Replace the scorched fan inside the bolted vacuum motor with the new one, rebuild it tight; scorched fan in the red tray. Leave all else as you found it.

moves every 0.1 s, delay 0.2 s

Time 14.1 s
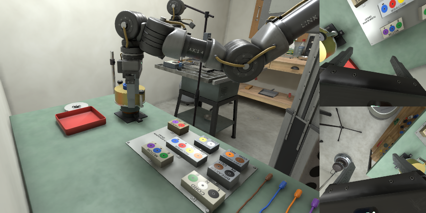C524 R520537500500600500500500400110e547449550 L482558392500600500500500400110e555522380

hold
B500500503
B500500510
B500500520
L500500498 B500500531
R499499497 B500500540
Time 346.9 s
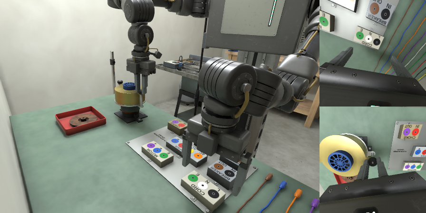C524 R484566431500600500580500441023e457474480 L530578330500600500574500433110e588542376

hold
hold
R500500500
R500500500500490501500
R500500500500473500500e501496498
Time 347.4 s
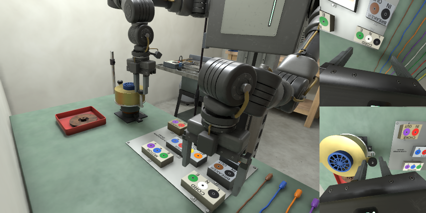C524 R484566431500600500580500440034e457474480 L530578330500600500574500433110e588542376

R500500500500457500500
R500500500500447500500e501494498
R500500500500441500500
R500499501500440500500
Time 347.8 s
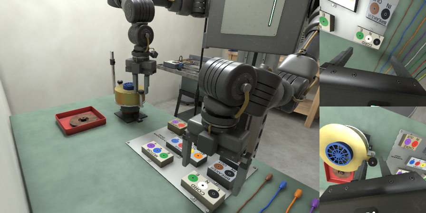C524 R484566431500600500598500482034e458472480 L530578330500600500574500433110e588542376

R500499500500440500500e500493500
R500500500500440500500
R501500500500439500500
R501500500500439500500e501493498
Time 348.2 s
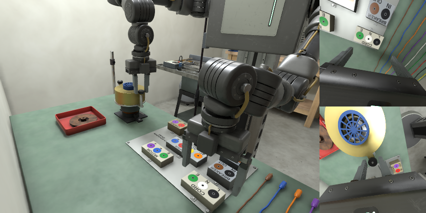C524 R484566431500600500577500563034e458470479 L530578330500600500574500433110e588542376

R500500500500440500500
R500500500500440500500
R501500500500441500500e501494498
R500499500500441500500
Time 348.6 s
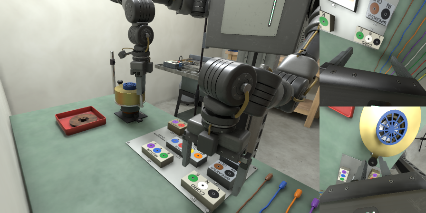C524 R484566431500600500499500600034e458468478 L530578330500600500574500433110e588542376

R500499500500440500500
R500500500500440500500e502494497
R500500501500440500500
R500500500500439500500
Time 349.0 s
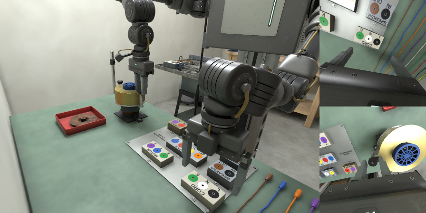C524 R484566431500600500423500564034e459465477 L530578330500600500574500433110e588542376

R501500500500441500500e501493498
R500500500500440500500
R500500500500440500500e498502503
R500500500500440500500
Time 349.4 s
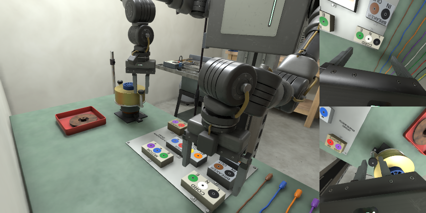C524 R484566431500600500402500481034e460462476 L529578330500600500574500433110e588541376

R500500500500440500500
R500499500500440500500
R501500500500443500500
R501500500500449500500e501494499
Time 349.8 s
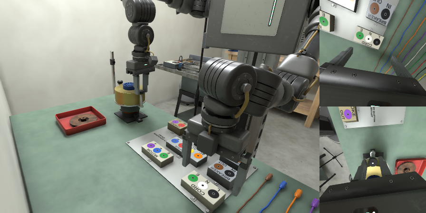C524 R484566431500600500452500412034e460463476 L529578330500600500574500433110e588541376

R500500500500463500500
R500499500500483500500
R500500500500495500500
hold
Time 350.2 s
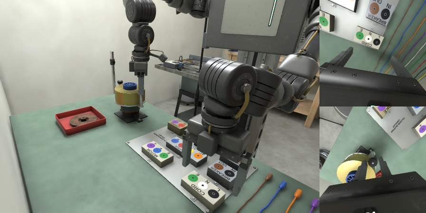C524 R484566431500600500513500401034e460461476 L530578330500600500574500433110e588542376

hold
R500500500500500500466
hold
hold
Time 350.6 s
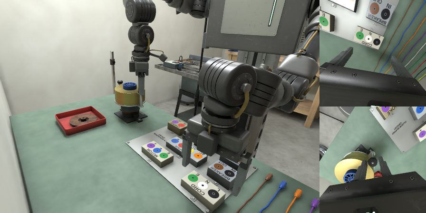C524 R484566431500600500515500401034e460461476 L530578330500600500574500433110e588542376

hold
hold
hold
R500500500500510500500
R500500500500526500500
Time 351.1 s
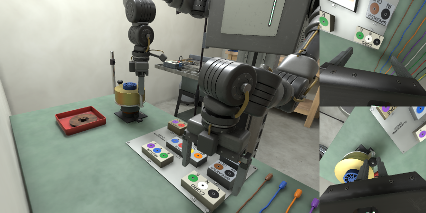C524 R484566431500600500515500401023e460461476 L530578330500600500574500433110e588542376

R500500500500540500500
R500500500500550500500e498503503
R500500500500554500500
R500500500500556500500
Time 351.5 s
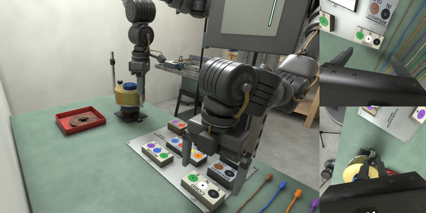C524 R484566431500600500464500407023e460463476 L530578330500600500574500433110e588542376

R500500500500556500500e498504503
R500500500500556500500
R500500500500556500500
R500500500500555500500
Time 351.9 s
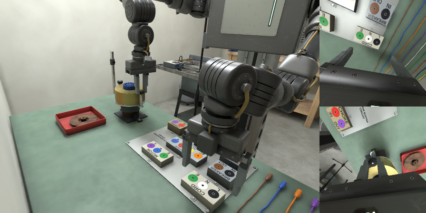C524 R484566431500600500407500463023e459465477 L530578330500600500574500433110e588542376

R500500500499556500500e500503501
R501500500499556500500
R501500500500557500500
R501500500500556500500
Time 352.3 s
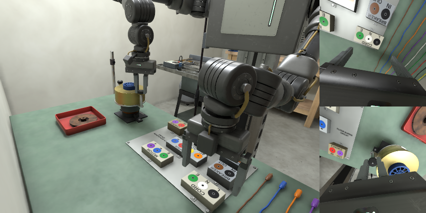C524 R484566431500600500409500542023e458467478 L530578330500600500574500433110e588542376

R501500500500556500500
R501500500500556500500e500503500
R501500500500556500500
R501500500500556500500
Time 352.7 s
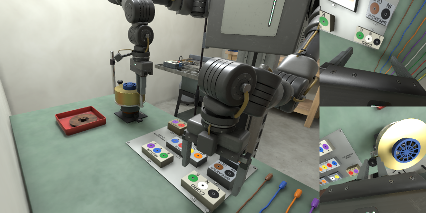C524 R484566431500600500468500595023e458470479 L529578330500600500574500433110e588542376

R501500500500557500500
R501500500500557500500e500504500
R501499500500553500500
R501499500500545500500
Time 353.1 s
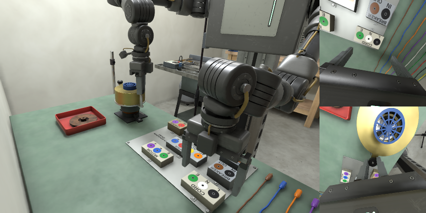C524 R484566431500600500547500588023e458472479 L529578330500600500574500433110e588542376

R501499500499536500500
R500499500499529500500
R500499501500522500500
R500499501500515500500
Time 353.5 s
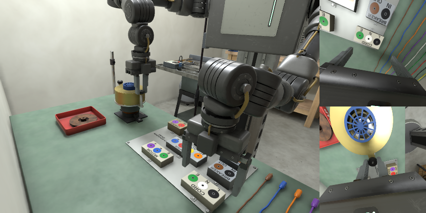C524 R484566431500600500585500553025e457473480 L530578330500600500574500433110e588542376

R500499500500509500500
hold
hold
R501499500500501500525
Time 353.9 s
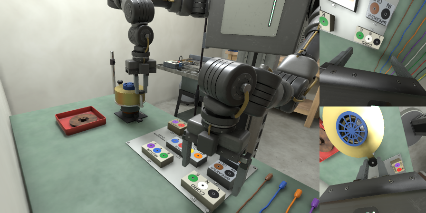C524 R484566431500600500591500541024e457474481 L530578330500600500574500433110e588542376

hold
hold
hold
R500500500
hold
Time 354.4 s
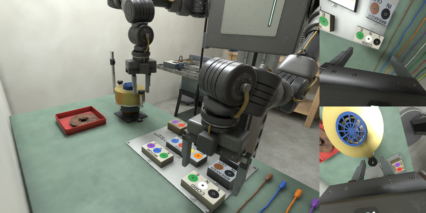C524 R484566431500600500592500540049e457474481 L530578330500600500574500433110e588542376

R500500500
R500495500e502491497
R501489501e502484498
R502482502e503478499
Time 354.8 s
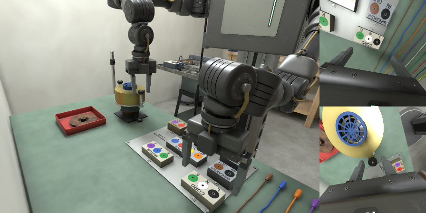C524 R484565431500600500592500540049e457472480 L529578330500600500574500433110e588542376

R504476505
R511472512e502473508
R519470521e504467510
R524469526e504469512
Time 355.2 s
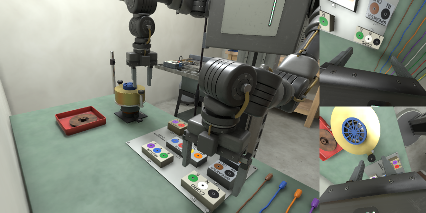C524 R486556434500600500592500540049e458463482 L530578330500600500574500433110e588541376

R526469528e504474514
R524471526
R521474524
R515481517
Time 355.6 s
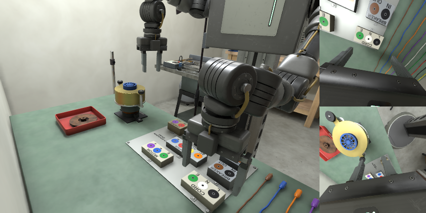C524 R496543445500600499592501540049e460451488 L530578330500600500574500433110e588542376

R509489511
R504495505
R501498501
hold
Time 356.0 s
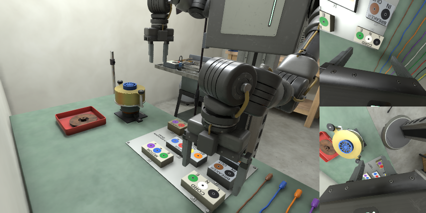C524 R500537450500600499592500540049e461446491 L530578330500600500574500433110e588542376

hold
hold
hold
hold
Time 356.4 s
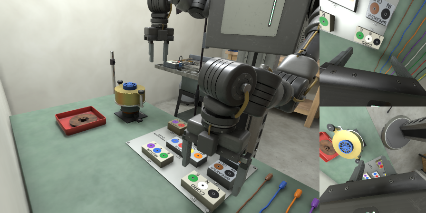C524 R500537450500600500592500540049e461446491 L530578330500600500574500433110e588542376

hold
hold
hold
hold
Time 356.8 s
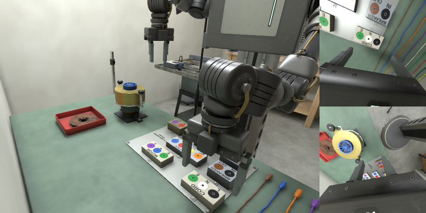C524 R500537450500600500592500540049e461446491 L530578330500600500574500433110e588542376

hold
hold
hold
hold
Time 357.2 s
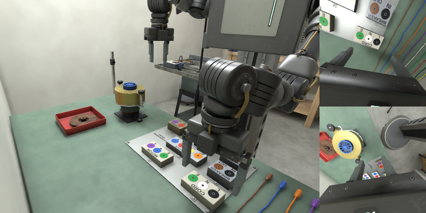C524 R500537450500600500592500540049e461446491 L530578330500600500574500433110e588542376

done
